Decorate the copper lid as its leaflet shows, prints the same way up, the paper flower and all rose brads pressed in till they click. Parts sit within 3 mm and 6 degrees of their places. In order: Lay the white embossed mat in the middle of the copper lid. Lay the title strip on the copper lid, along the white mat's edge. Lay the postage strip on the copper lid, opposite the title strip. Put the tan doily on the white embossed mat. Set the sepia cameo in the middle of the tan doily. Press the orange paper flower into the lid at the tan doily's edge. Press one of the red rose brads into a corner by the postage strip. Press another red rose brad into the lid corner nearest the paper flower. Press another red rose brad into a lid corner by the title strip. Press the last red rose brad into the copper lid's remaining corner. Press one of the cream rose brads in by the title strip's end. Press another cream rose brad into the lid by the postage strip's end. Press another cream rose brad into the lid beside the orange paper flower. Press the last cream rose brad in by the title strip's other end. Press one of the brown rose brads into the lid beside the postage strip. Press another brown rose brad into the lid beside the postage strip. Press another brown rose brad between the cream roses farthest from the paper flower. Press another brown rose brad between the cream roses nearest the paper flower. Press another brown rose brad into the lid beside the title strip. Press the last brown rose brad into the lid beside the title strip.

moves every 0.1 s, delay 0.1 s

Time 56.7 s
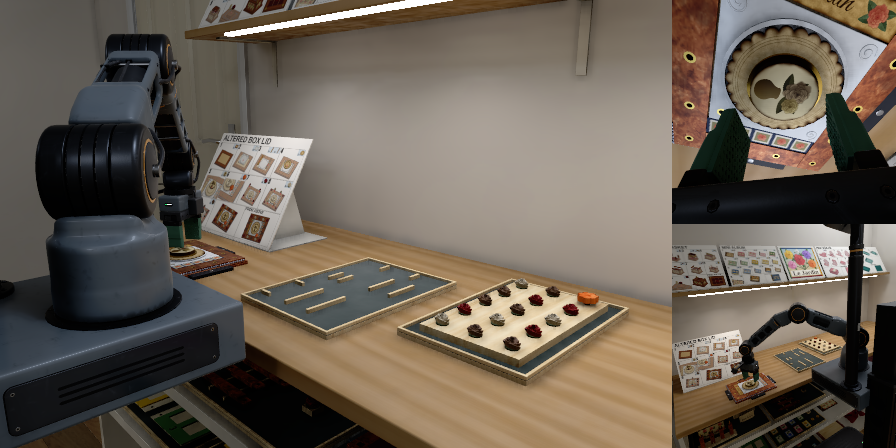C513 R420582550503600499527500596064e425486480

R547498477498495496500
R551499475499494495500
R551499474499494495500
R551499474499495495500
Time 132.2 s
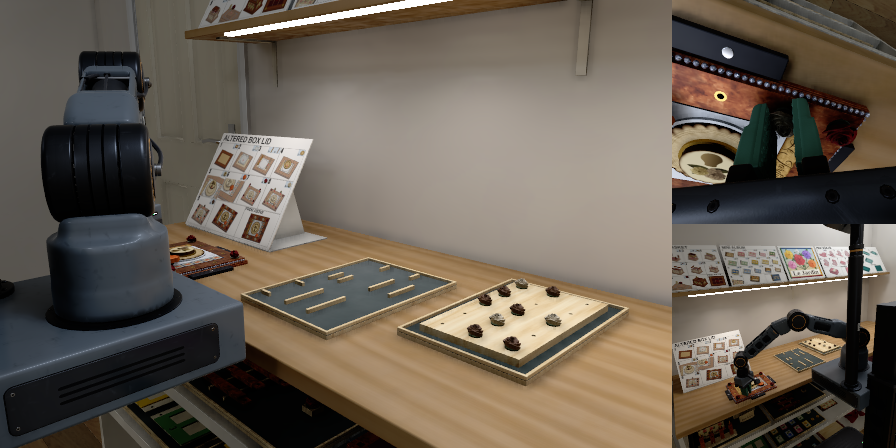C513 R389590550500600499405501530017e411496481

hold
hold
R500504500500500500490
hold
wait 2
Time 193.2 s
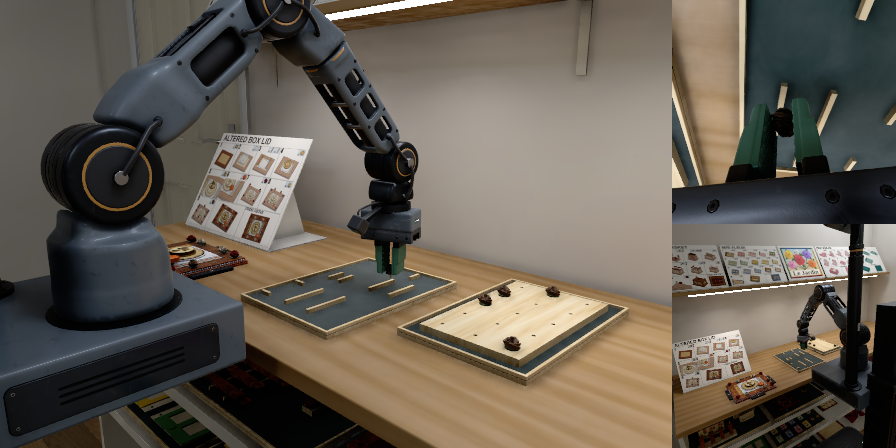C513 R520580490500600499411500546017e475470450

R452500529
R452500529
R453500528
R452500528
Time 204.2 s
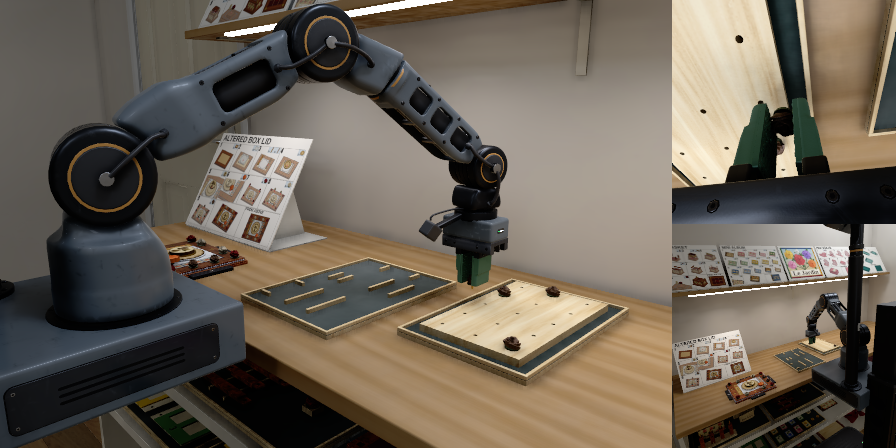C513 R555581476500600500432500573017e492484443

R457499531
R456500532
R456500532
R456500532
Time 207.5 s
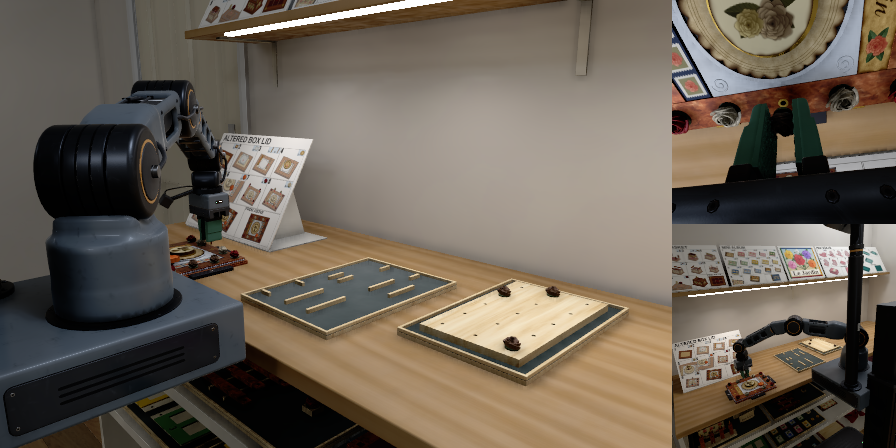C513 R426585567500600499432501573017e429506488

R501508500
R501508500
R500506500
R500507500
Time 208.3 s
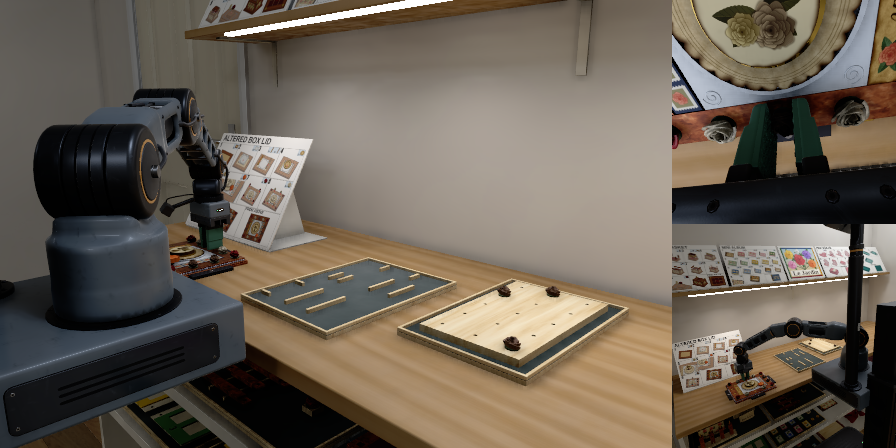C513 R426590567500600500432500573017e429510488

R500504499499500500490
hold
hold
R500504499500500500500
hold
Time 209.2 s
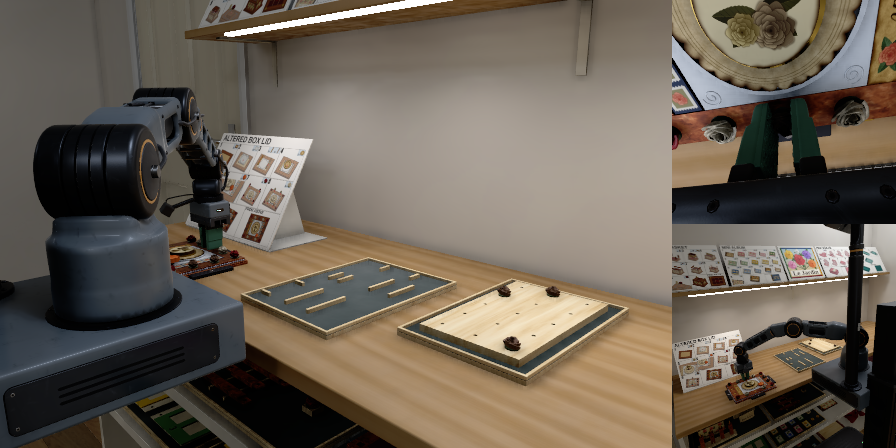C513 R426590567500600500432500573015e429509488

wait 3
R500508499
R500512499
R500513499
hold
hold
R500507500
R500502500499500500515
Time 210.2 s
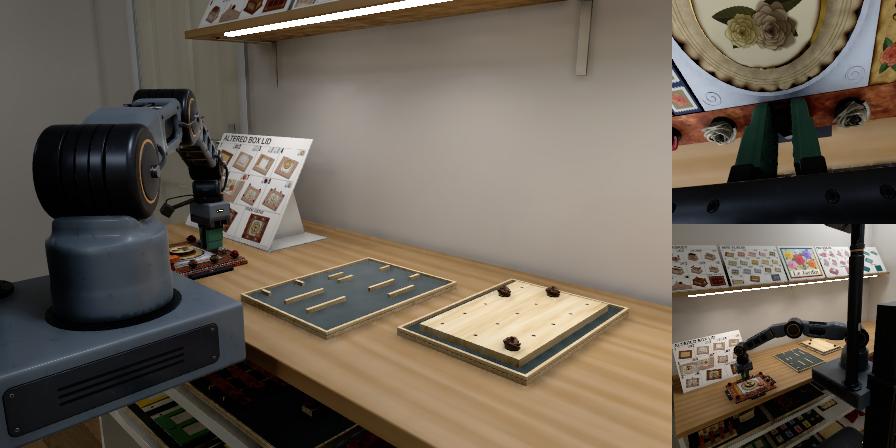C513 R426590567500600500432500574015e429510488

R500501500
hold
hold
R500500500
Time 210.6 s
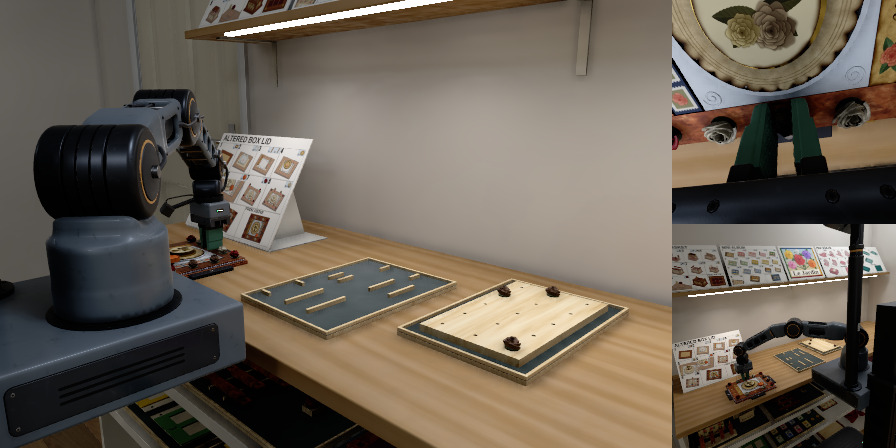C513 R426591567501600499432501574025e429510488

hold
R500497500
R500490500
R502482498
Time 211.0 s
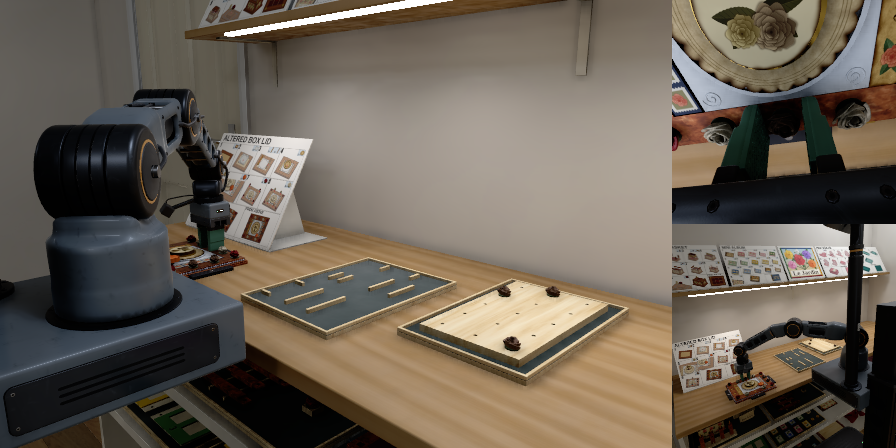C513 R426590567500600499432501573030e429509488

R510482489
R521486478
R531492468
R536497462
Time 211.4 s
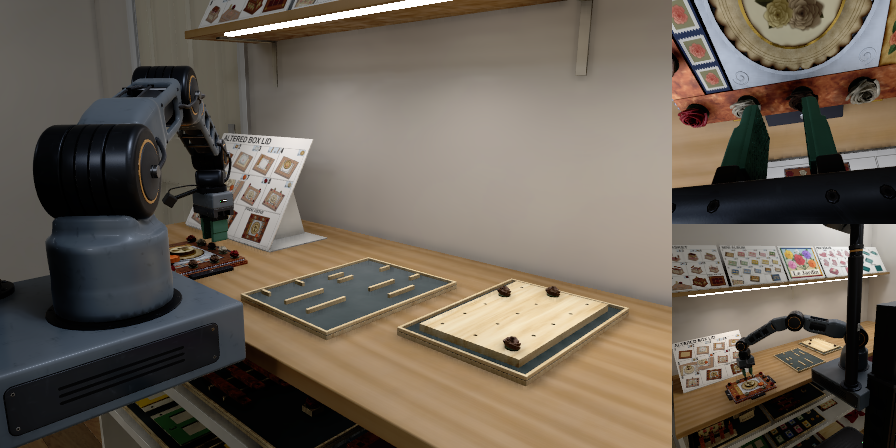C513 R432583561500600500432501573030e433493484

R538500459
R538500459
R538499459
R539500459
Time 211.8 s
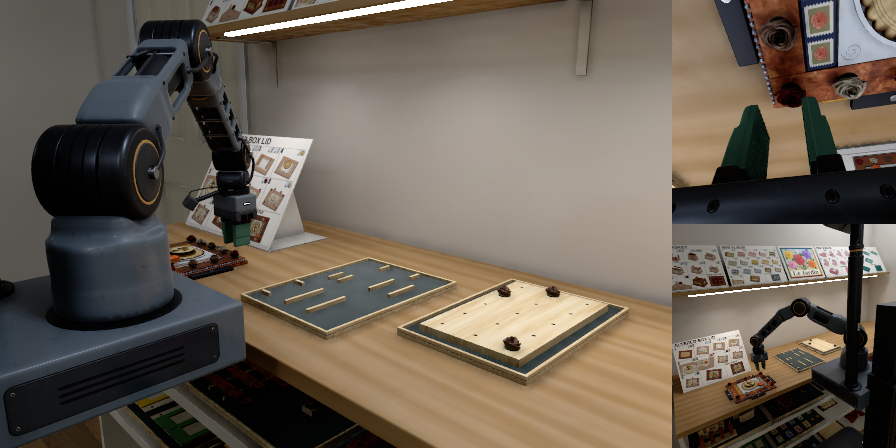C513 R451583541500600500432500574030e442480476

R539500459
R539500459
R539500459
R538500459
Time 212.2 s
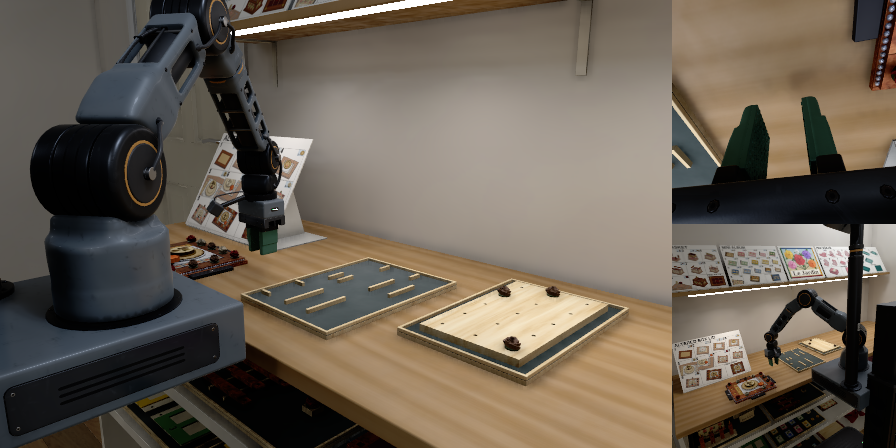C513 R466582526500600500432500573030e450472467

R538500459
R539500459
R539500459
R539500459
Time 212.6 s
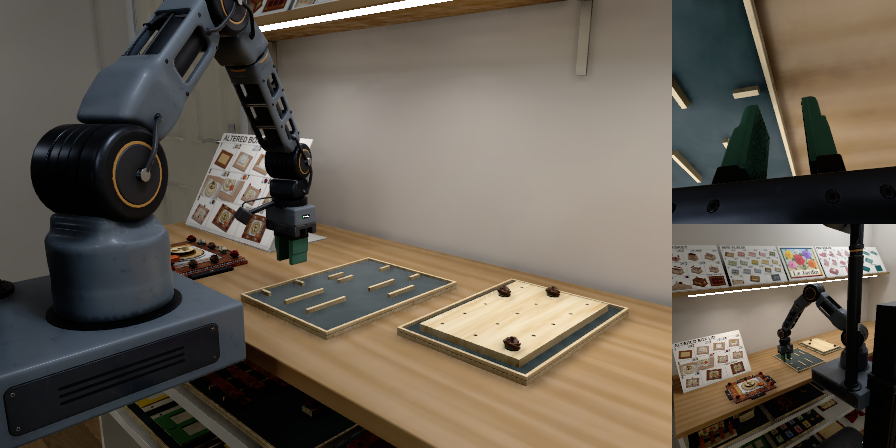C513 R482582508500600500432500573030e459467459

R539500460
R539500460
R539500460
R539500459
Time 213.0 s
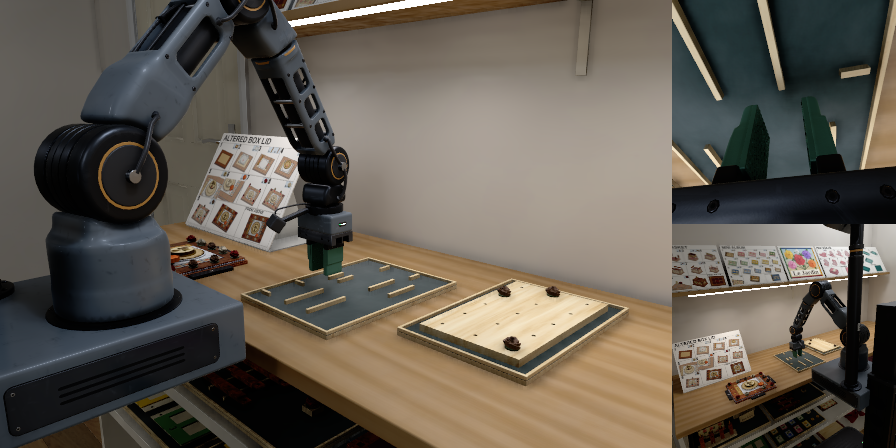C513 R501582489499600500432500574030e467465450

R539500459
R539500460
R539500460
R540500460
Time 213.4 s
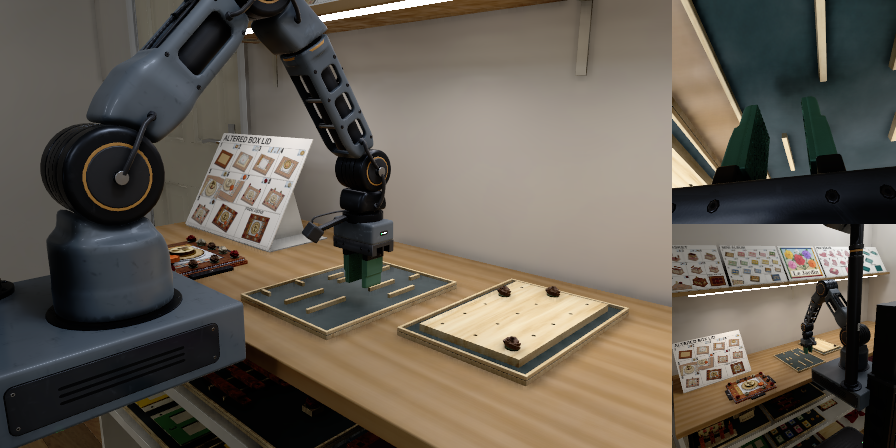C513 R516582474499600500432499573030e476465441

R540500459
R539500459
R539500460
R540500460
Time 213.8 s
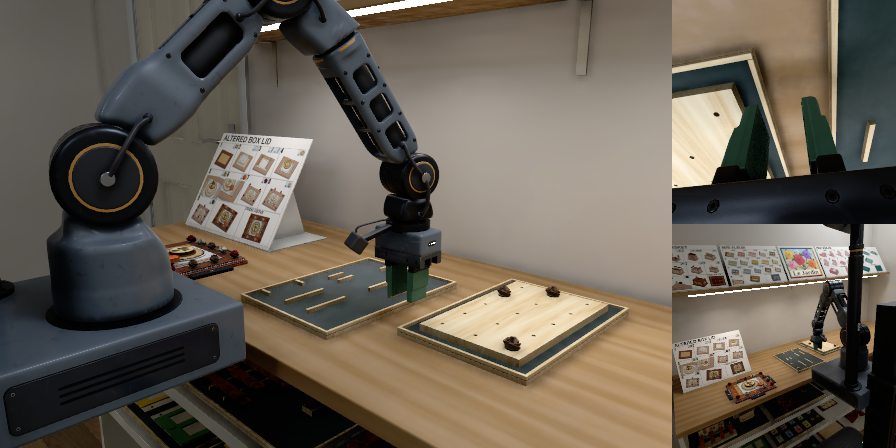C513 R533582456499600500432499573030e484468433

R540500460
R539500459
R538500460
R536500463
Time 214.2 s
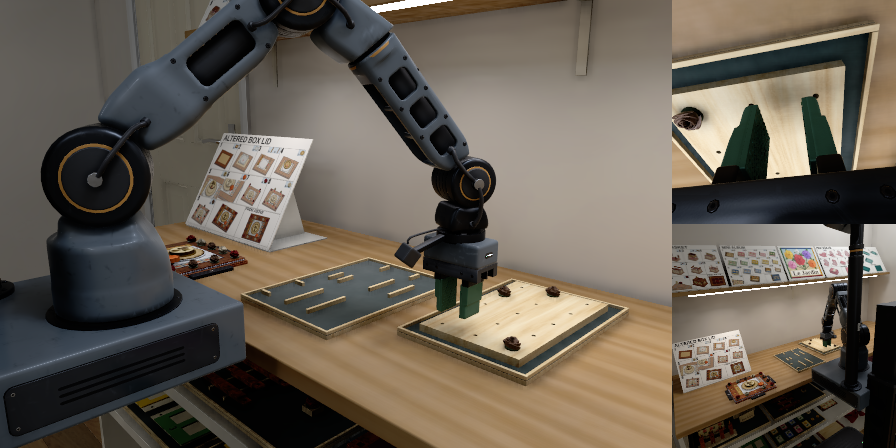C513 R552582437499600500432499573030e492474424

R530500470
R522500478
R512500488
hold
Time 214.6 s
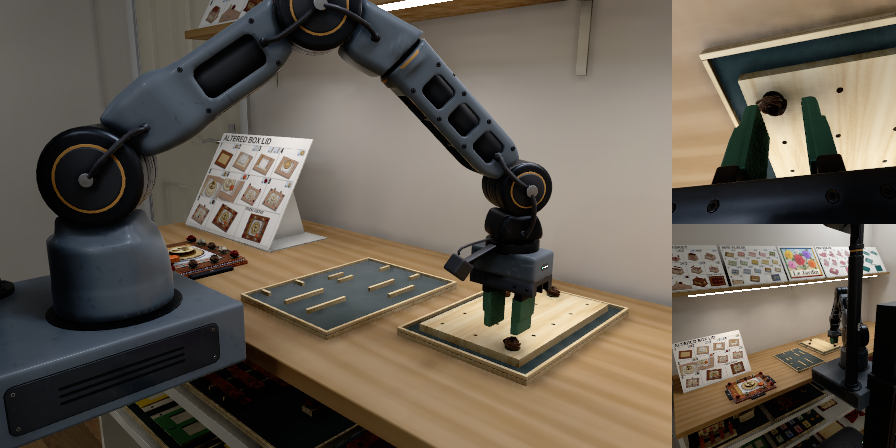C513 R562583427499600500432499574030e497479419

hold
hold
hold
R500508500
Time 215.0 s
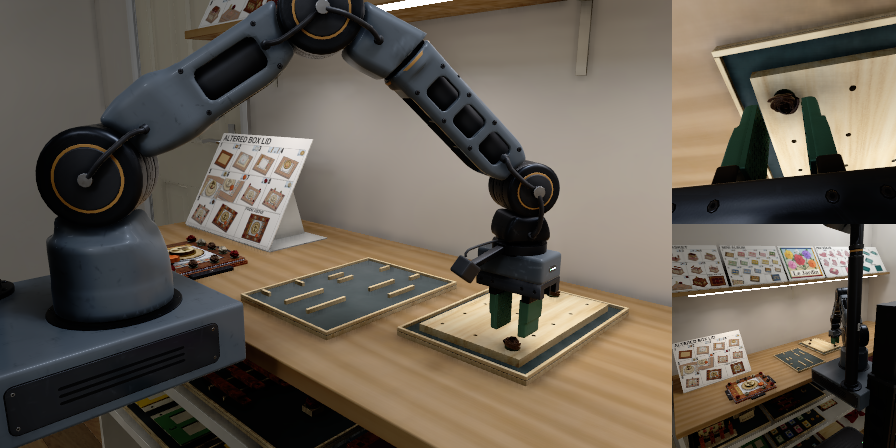C513 R562583427499600500432500574030e497479419

R500516500
R500517500
R500511500
R499505500
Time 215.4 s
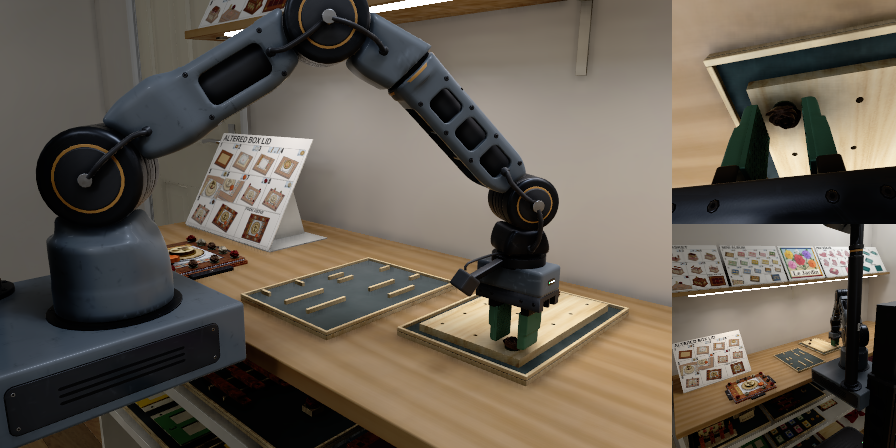C513 R562588427499600500432500574030e499482419

hold
R500500500
R500500500500500500484
hold
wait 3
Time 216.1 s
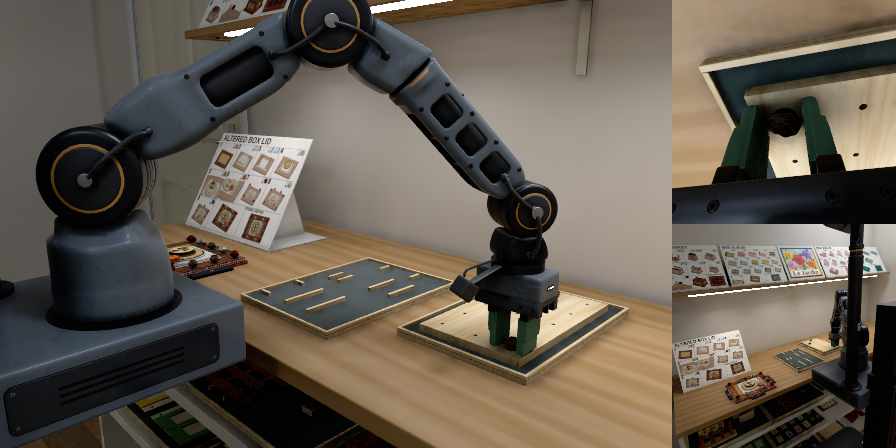C513 R561589427499600500432500574025e499482419

hold
R500498500
R500489500
R498480502
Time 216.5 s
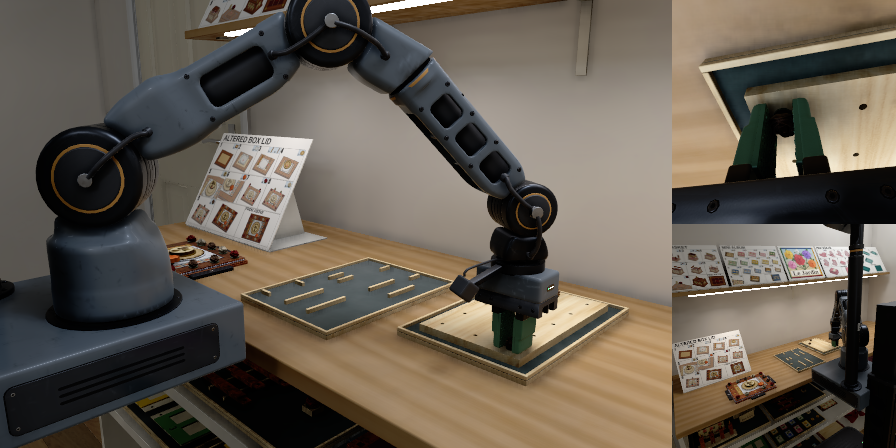C513 R561588427499600500432499574017e498481419

R488479509500500500496
R476485517
R465492525
R458497530
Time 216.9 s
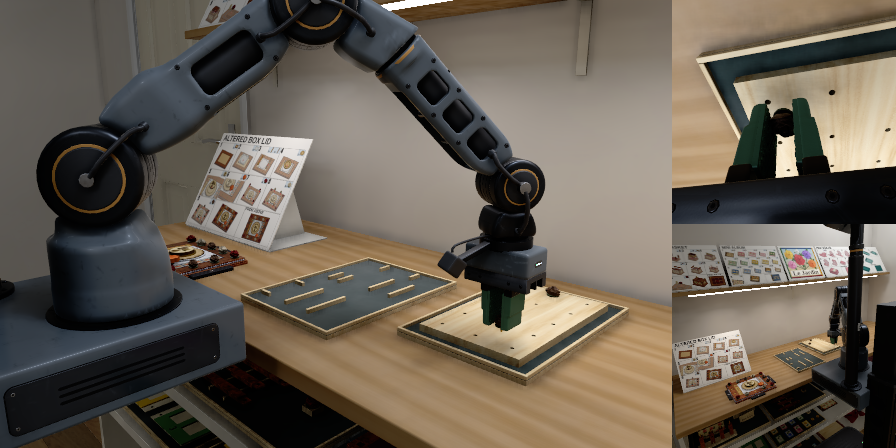C513 R552580434500600500432500574017e491472422

R454500533
R454500533
R454500532
R454500532
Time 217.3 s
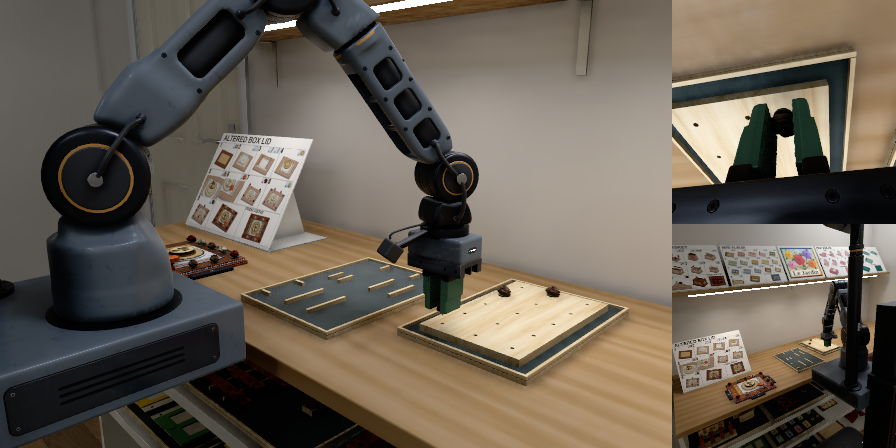C513 R535580446500600500432500574017e482465429

R454500533
R454500533
R455500533
R455500533
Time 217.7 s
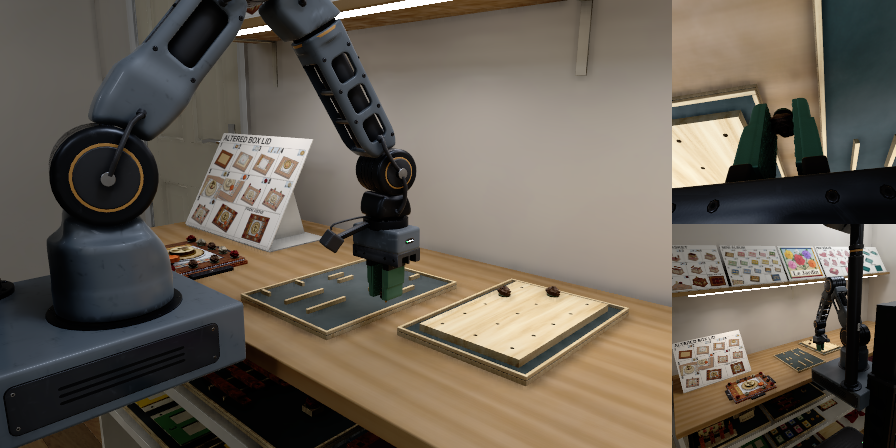C513 R512580461500600499432501574017e472460436

R455500533
R454500533
R454499533
R455499533
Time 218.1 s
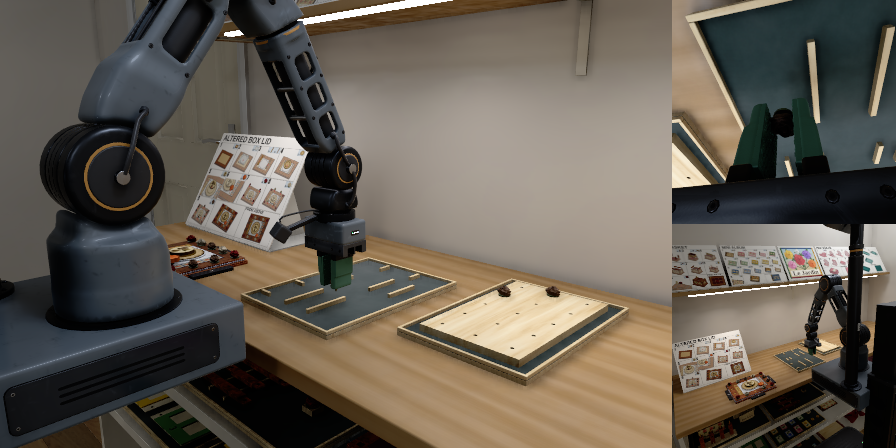C513 R495580473500600499432501574017e462458443

R454500533
R454500533
R454500533
R454500534
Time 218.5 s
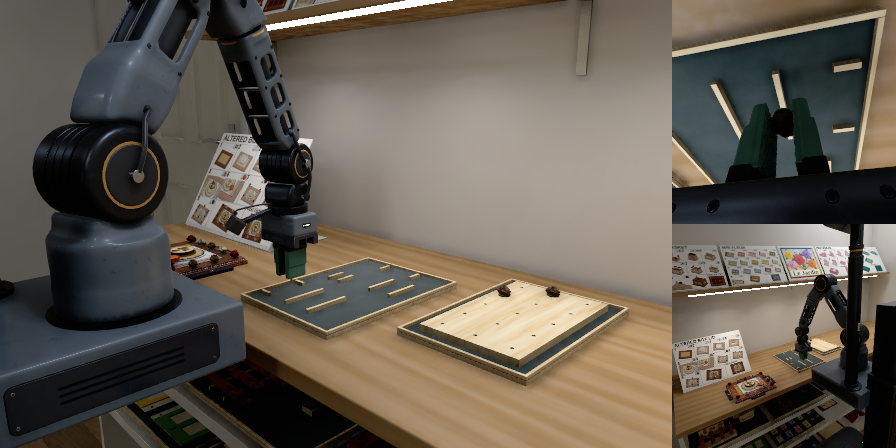C513 R473580488501600499432501574017e452457449

R455500534
R455500534
R454500533
R454500534
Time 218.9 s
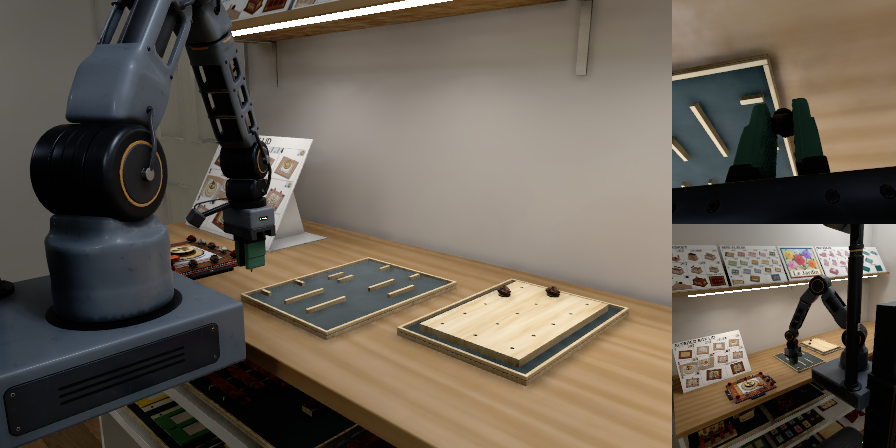C513 R455580500501600499432501574017e442459456

R454500534
R454501534
R454501534
R455501534
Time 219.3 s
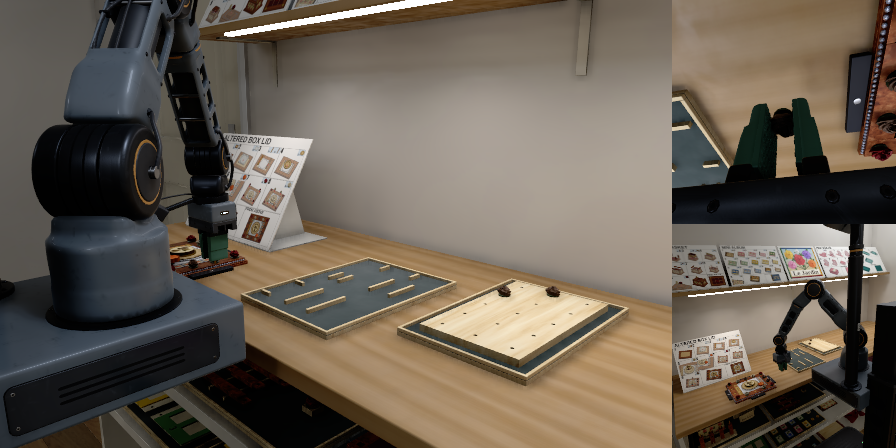C513 R435580514501600499432501574017e433464463

R455501534
R454502534
R454502534
R455502533
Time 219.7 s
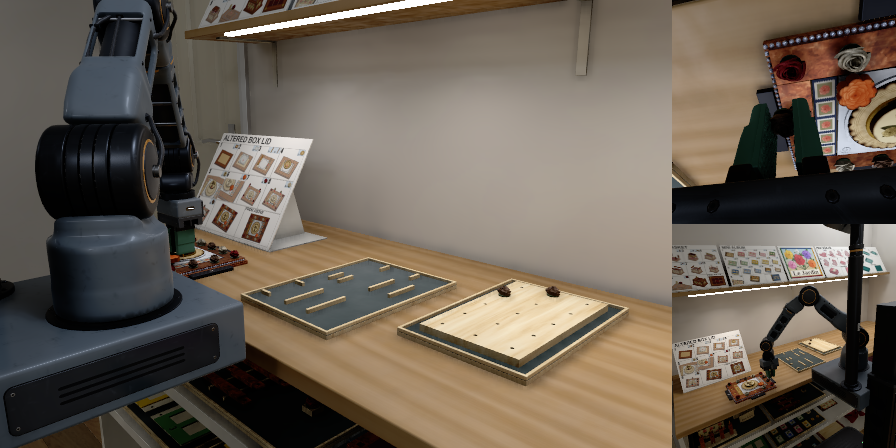C513 R413581530501600499432501574017e423472470

R460503529
R467505524
R478509516
R488511509
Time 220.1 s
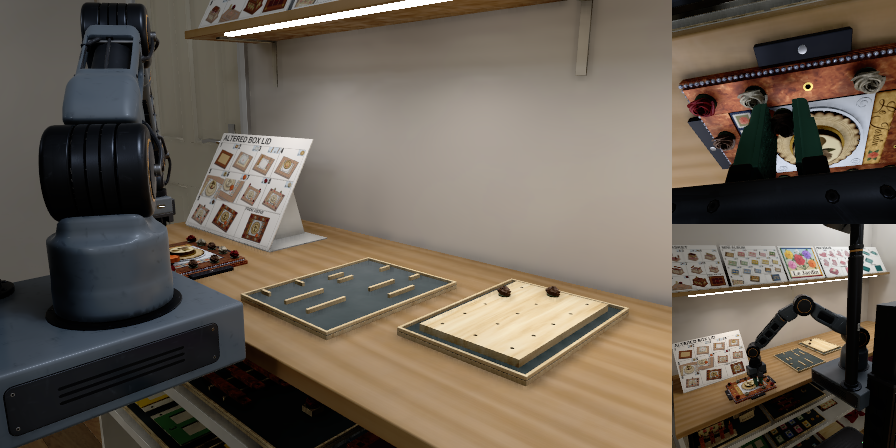C513 R400583539501600499432501574017e416481475

R496507504
hold
R500500500
hold
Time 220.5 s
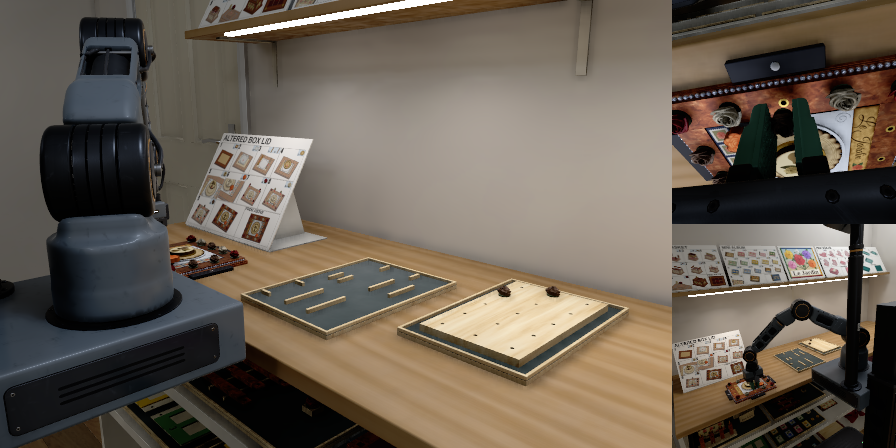C513 R398585541501600499432501574017e415483476

R500501500
R501504500
R501507500
R500508500
R500506500
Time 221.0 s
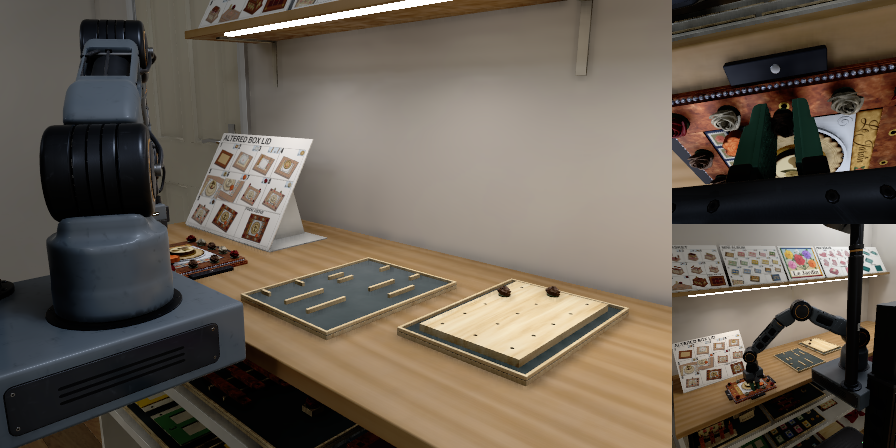C513 R398588541501600499432501574017e415485477

R500507500
R500509500
R500507499
hold
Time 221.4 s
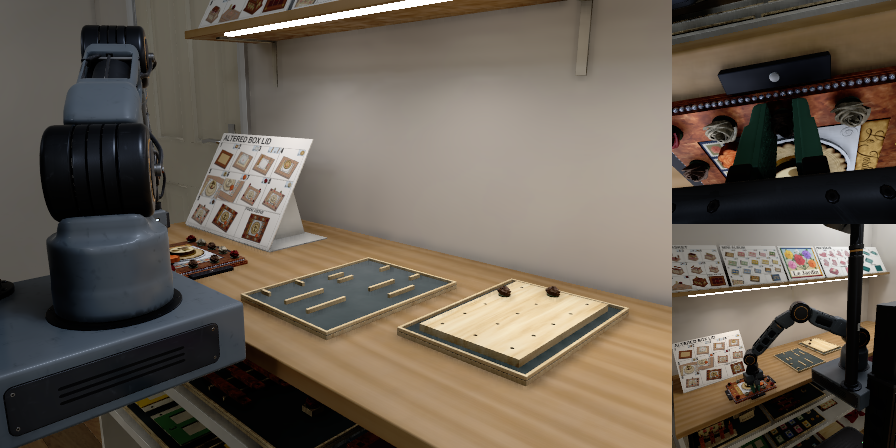C513 R398590541501600500432501574017e415486478

R500504499499500500490
hold
hold
hold
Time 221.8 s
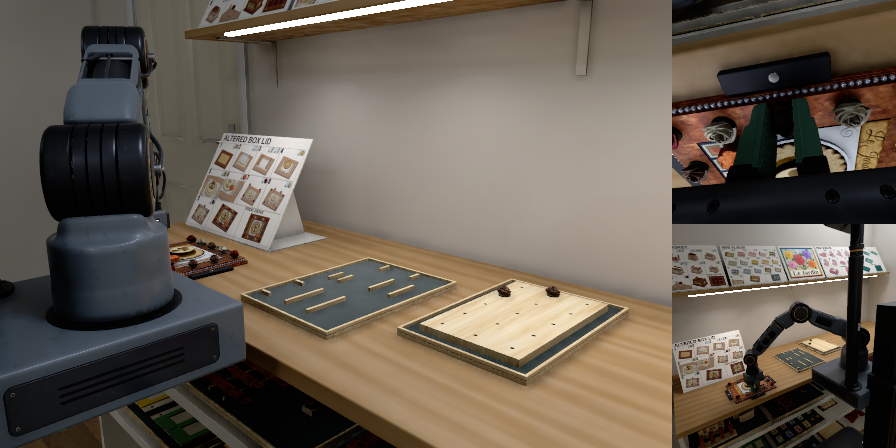C513 R398590541500600499432501574017e415486478

hold
hold
hold
hold
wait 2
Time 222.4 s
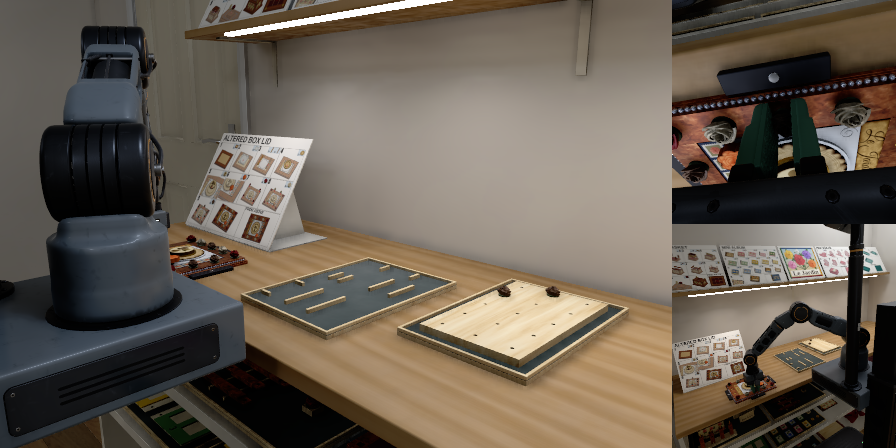C513 R398590541500600499432501574015e415486478

R501508499
R501511499
R500512499
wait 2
R500506500
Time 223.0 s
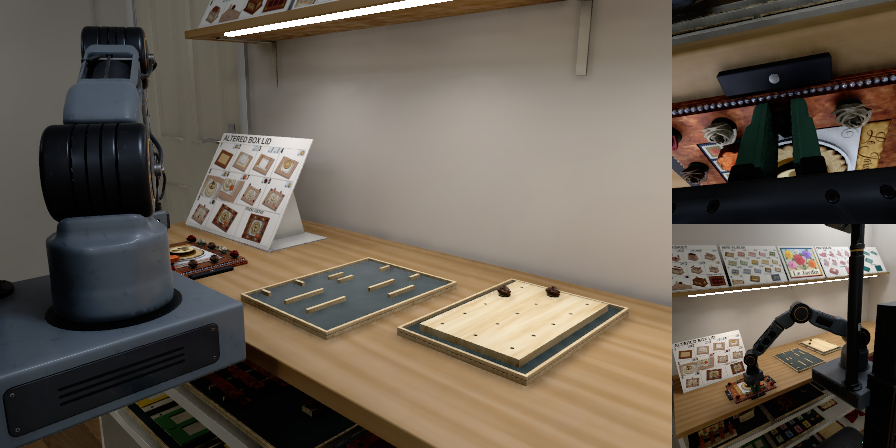C513 R398590541500600500432501573015e415486478

R500502499499500500515
R500501499
R500501499500500500500
hold
